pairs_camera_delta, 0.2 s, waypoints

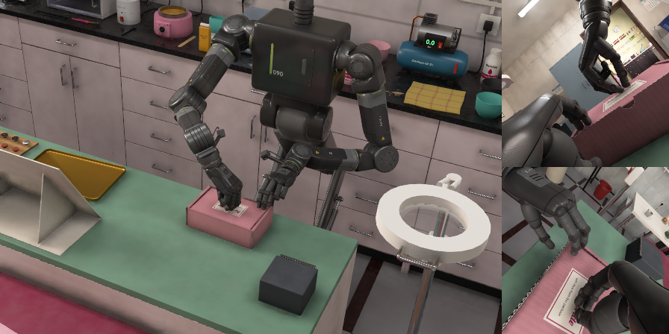R -72 108 1894, -15 81 57, 89 36 -28, 1, tips 15 38 124, 23 53 125, 6 55 125, -10 40 66, -22 39 59. L 42 119 1939, -34 93 -16, 27 26 93, 46, tips 14 -16 124, 23 -77 125, 6 -78 125, -10 -40 66, -21 -39 60. Camera 2005, 5 -84 -54

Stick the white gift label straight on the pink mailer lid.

R: position x=+0 y=-3 z=-1 rotation rx=+0.0 ry=+0.4 rz=+0.2 grip=+7 thumb thumb_x=+0 thumb_y=-3 thumb_z=+0 index index_x=+1 index_y=+10 index_z=+2 middle middle_x=+0 middle_y=+7 middle_z=+2 ring ring_x=+0 ring_y=+0 ring_z=-1 little little_x=+0 little_y=+0 little_z=-1 | L: position x=+1 y=-1 z=+0 rotation rx=+0.8 ry=+0.5 rz=-0.3 grip=-1 thumb thumb_x=+1 thumb_y=+3 thumb_z=+0 index index_x=+0 index_y=-3 index_z=+0 middle middle_x=+0 middle_y=+2 middle_z=+0 ring ring_x=+0 ring_y=+0 ring_z=+0 little little_x=+0 little_y=+0 little_z=+0
